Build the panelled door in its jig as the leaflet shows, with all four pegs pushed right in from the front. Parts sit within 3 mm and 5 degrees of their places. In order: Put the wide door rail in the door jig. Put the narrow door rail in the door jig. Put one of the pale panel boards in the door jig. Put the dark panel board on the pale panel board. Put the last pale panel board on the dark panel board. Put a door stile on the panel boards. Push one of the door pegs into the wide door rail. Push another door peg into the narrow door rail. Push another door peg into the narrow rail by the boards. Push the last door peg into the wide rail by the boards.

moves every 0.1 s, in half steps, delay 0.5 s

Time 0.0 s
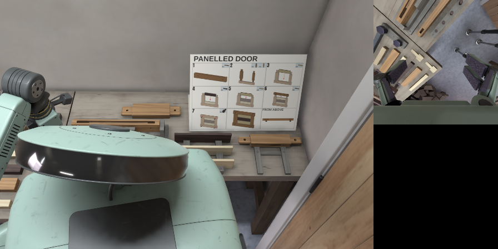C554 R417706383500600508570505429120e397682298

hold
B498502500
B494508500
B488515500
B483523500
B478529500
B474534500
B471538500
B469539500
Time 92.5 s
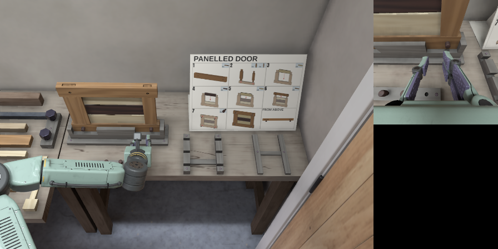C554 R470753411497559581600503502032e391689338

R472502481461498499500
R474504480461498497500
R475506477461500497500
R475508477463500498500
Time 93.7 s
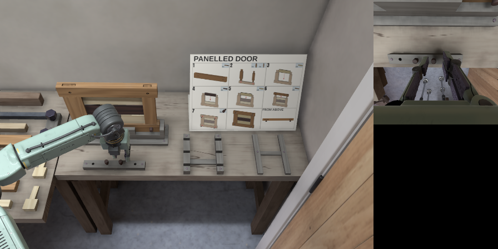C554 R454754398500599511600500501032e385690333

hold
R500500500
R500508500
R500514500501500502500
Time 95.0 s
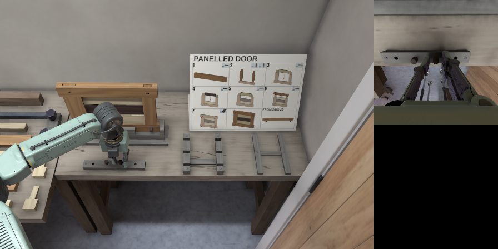C554 R453760397500600500600500500024e386695336

hold
R500490500e501488497
R500478500
R500468500
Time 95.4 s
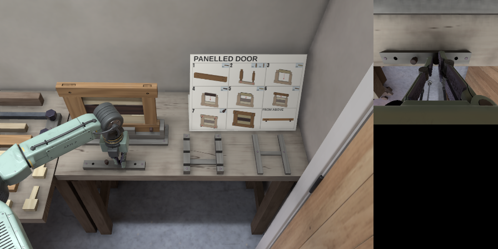C554 R453761397500600500600500500011e386695336

R501468502502500499500
R506470504511500500500
R512474509520500503500
R520474514531500504500e498468488
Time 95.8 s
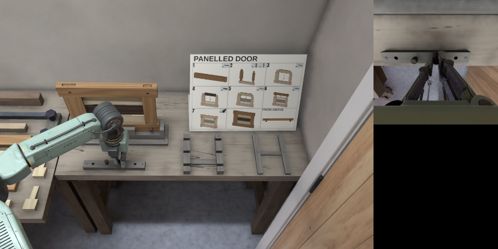C554 R453759397500600500600500500011e386695336

R526474520537500503500e500466487
R529476521539500503500e500472489
R529476521539500501500e499482492
R528474519537500502500e497502499
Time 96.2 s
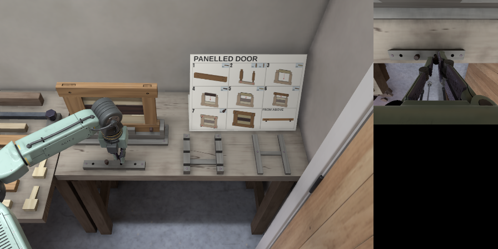C554 R453753398500600505600500501011e386691335

R526470520539502501500e496512501
R526468518539502501500
R525464516539502501500
R524462515539500501500e503496501
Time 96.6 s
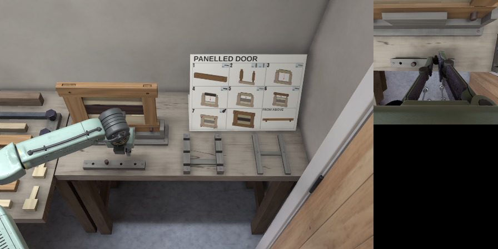C554 R459747402497595532600503501011e386685332

R523458515539502501500e498520507
R520454514540502500500e498518505
R519452512540500500500e504506505
R519450510540500500500e505494502
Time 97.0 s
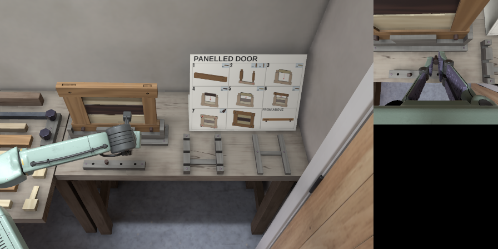C554 R465741406497582557600503501011e385685332

R519450510538502499500e510492503
R519450512538502499500
R519450512538502499500
R519450510540502498500
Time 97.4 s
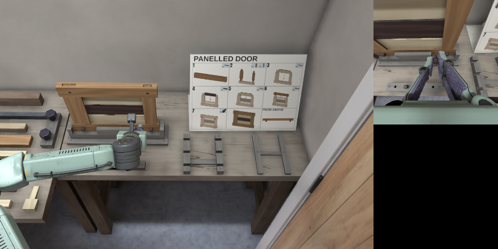C554 R469731409497563578600503501011e385687333

R517450511540500498500
R516454513538500499500
R516458513536500500500
R512470510527500499500
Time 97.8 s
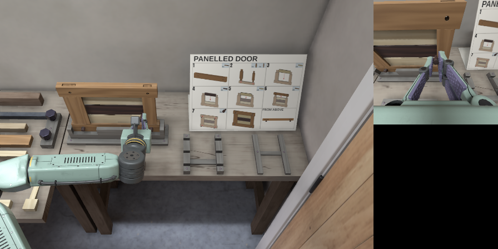C554 R473721411498538592600502501011e387685334

R507484508516500498500
R504492505
R499498503502500499500
hold
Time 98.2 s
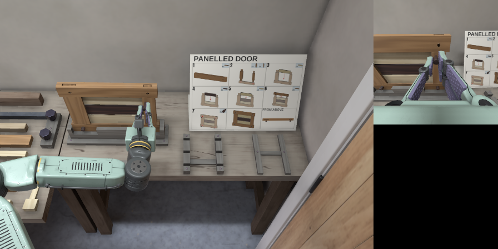C554 R477710414499511599600501501011e390686336

hold
R499502504
R499502509502500499500
R500502513
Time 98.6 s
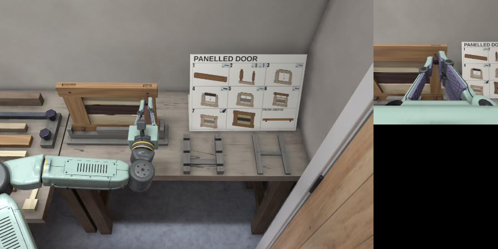C554 R479707415499500600600500501011e393687338

R499500515502502499500
R501500519
R499500522
R501500525498500501500
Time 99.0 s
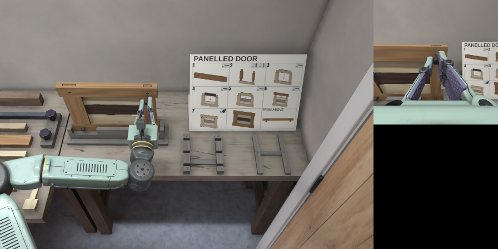C554 R478707416499500600600500501011e392687338

R500500528496500501500
R500500528494500500500
R498498530492500501500
R499500526494500500500
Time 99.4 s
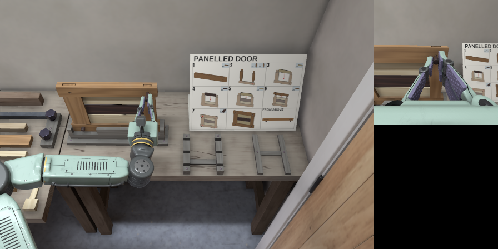C554 R478707420500499600600499500011e392688338

R499500520496500499500
R498500513
hold
R500500511
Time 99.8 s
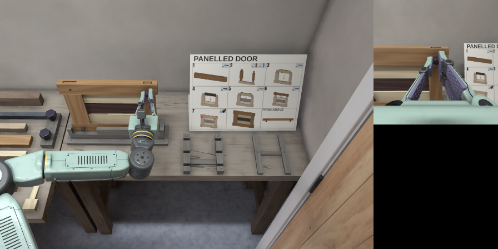C554 R478707425500502600600500500011e393688339

hold
R499500509
R498502501504500501500e502496499
R499502492508500499500
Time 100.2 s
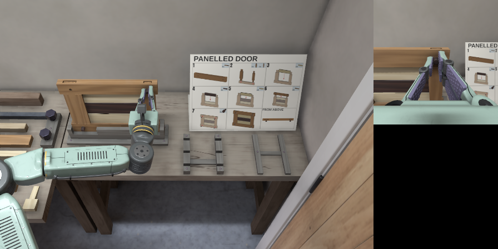C554 R478706427500505600600500500011e394687339

R500502487508500499500
R499502485506500500511
R500502489504500501500
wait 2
R500500500
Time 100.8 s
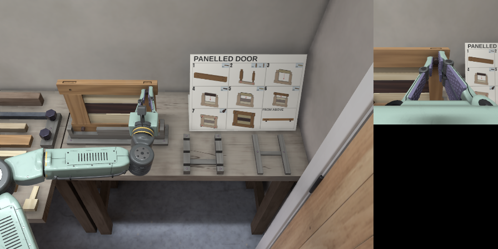C554 R478707426500502600600500500011e394687339

hold
hold
R499500485500500500506
R500502470498500501500
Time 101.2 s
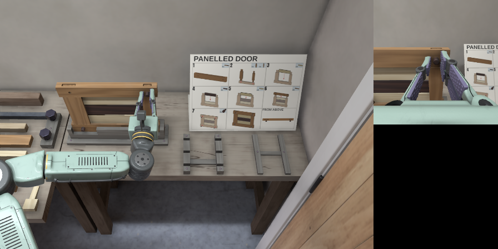C554 R478707424500499600600500500022e393688339

R497508463487500500500
R492514460477500502500
R485524465469500503500
R480536473462500501504
R475544479460500502500
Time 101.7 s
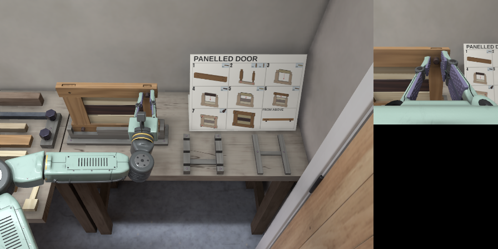C554 R478707422500499600600500500026e393688339

R474544482460500502500
R473546484460500502500
R472546487460500500500
R470548488460500500500
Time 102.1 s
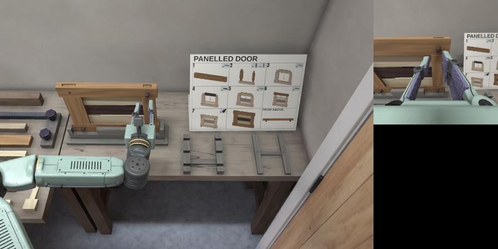C554 R476711414500517599600501500029e390685335

R468548488460498500500
R466548489460498500500
R466546489460500502500e488502490
R464544488460500502500e491502493
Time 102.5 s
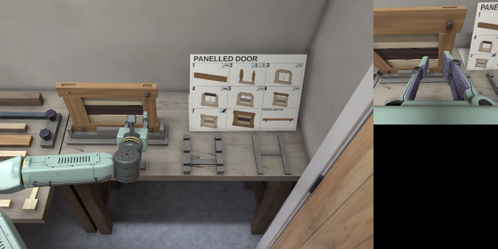C554 R470721410500545590600502499032e385684331

R463544486461498499500e490510495
R460544485461498499500e490514497
R460540485461500499500
R460540483460500500500
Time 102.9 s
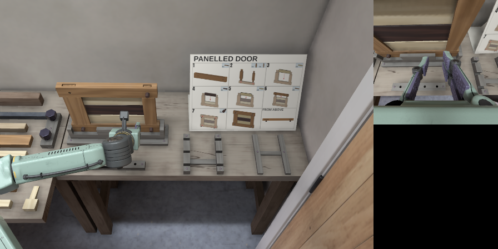C554 R464731408499568573600502499032e381685328

R462540482460498500500
R461540480461498499500
R460538478461498499500
R460536478464498500500e503518509
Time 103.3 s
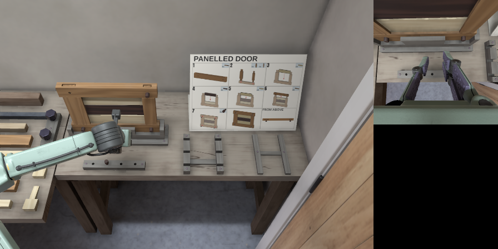C554 R455740405499586550600502499032e379687327

R465534481468500499500e506514511
R476528485474500499500
R486516492483500500500
R496508495
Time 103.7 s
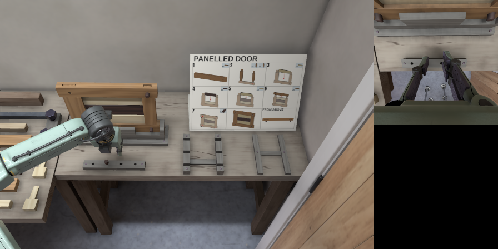C554 R447749401500597523600500500032e378691328

R499502498
hold
hold
R500508500500498500500
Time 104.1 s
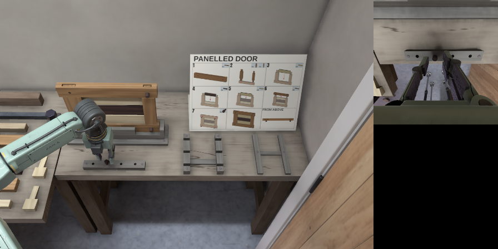C554 R441755397501600502600499500032e379695330

R500516500
R500520500
R500518500500500500468
R500514500
R500510500
